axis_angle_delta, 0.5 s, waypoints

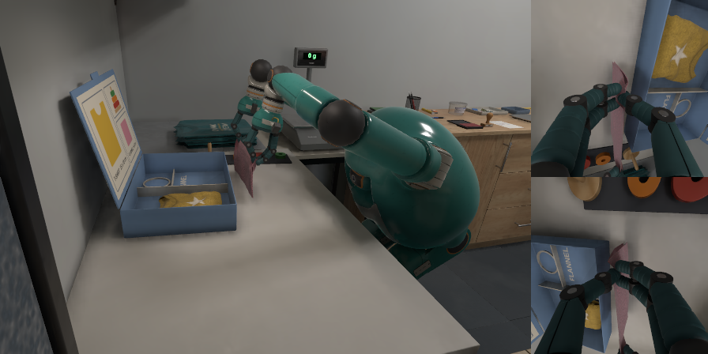R 508 -200 890, 26 0 -97, -97 -1 -26, 0, tips 0 -7 144, 12 3 145, -12 1 145. L 505 0 892, 26 0 -97, 97 -1 26, 0, tips 0 5 145, 12 -5 146, -12 -6 147. Base. Camera 732 903 1243, -25 -88 -40, -97 26 4

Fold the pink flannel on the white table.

right position: 3.1 0.0 0.2; rotation: 0.01 -1.00 -0.03 2.7; thumb: 0.0 2.7 -1.8; index: 0.0 -2.2 -1.3; middle: 0.0 -2.1 -1.3
left position: 3.1 0.0 0.2; rotation: -0.06 -1.00 -0.01 2.5; thumb: 0.0 -3.1 -2.2; index: 0.0 2.3 -1.4; middle: 0.0 2.6 -1.5
base: 0.0 0.0 0.0
